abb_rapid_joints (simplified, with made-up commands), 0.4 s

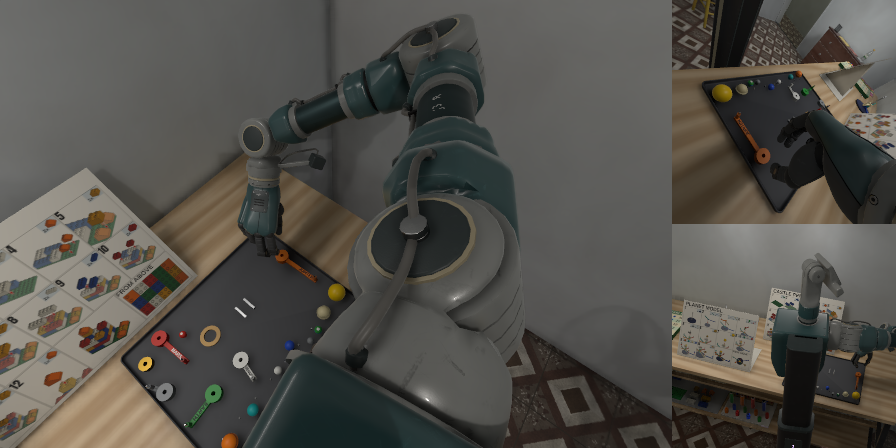R joints 62 76 -94 97 120 -64 -104, 361 -305 81, -1 0 -100, -31 95 0, 33, tips 15 23 124, 24 71 125, 7 70 126, -10 41 66, -22 39 60. Torso joints 747. Base. Head -62 58. Camera 85 -67 694, 25 -47 -85, -88 -47 0
MoveAbsJ [62.1,76.3,-93.8,97.0,120.5,-63.8,-104.1], v10, fine, tool0;
g_MoveTo 32.8;
Set_thumb [15.3,23.0,124.1];
Set_index [23.5,71.0,125.4];
Set_middle [6.7,70.5,125.6];
Set_ring [-9.8,40.7,65.7];
Set_little [-21.5,39.4,59.7];
Set_torso [746.9];
Set_base [0.0,0.0,0.0];
Set_head [-62.0,57.9];

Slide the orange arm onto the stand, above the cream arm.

MoveAbsJ [63.2,74.2,-97.3,95.6,120.1,-64.3,-108.5], v50, fine, tool0;
g_MoveTo 32.3;
Set_thumb [15.4,22.9,124.0];
Set_middle [6.7,70.4,125.7];
Set_ring [-9.8,40.8,65.2];
Set_little [-21.3,39.5,59.8];
